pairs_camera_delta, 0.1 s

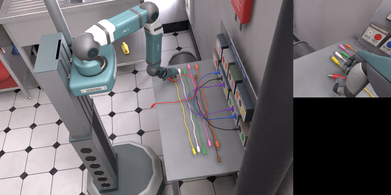R 143 -119 1834, 2 41 91, 93 -33 13, 9, tips 18 29 107, 18 64 108, 6 43 74. Camera 1359, -13 -63 -76

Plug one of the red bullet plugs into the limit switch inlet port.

position x=+3 y=+7 z=+8 rotation rx=+1.1 ry=+0.5 rz=+0.6 grip=+1 thumb thumb_x=+0 thumb_y=+0 thumb_z=+0 middle middle_x=+0 middle_y=+0 middle_z=+0
